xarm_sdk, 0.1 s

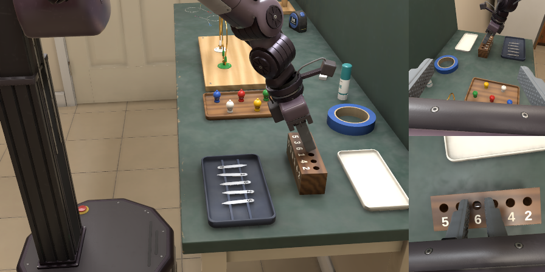R 561 -383 71, 40 -2 -92, -4 -100 0, 20. L 480 83 314, 26 -92 -29, -97 -24 -9, 110. Camera 308 -1204 615, 4 84 -53, 100 -6 -2
right.set_servo_cartesian([561.2, -383.0, 70.5, 179.8, -23.5, -2.0])
right.set_gripper_position(151)
left.set_servo_cartesian([480.0, 83.5, 313.8, -163.4, -72.5, -91.9])
left.set_gripper_position(850)

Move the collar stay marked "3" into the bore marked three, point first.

right.set_servo_cartesian([561.8, -383.2, 68.6, 179.8, -23.5, -2.0])
left.set_servo_cartesian([480.3, 83.6, 313.4, -163.3, -72.5, -92.0])
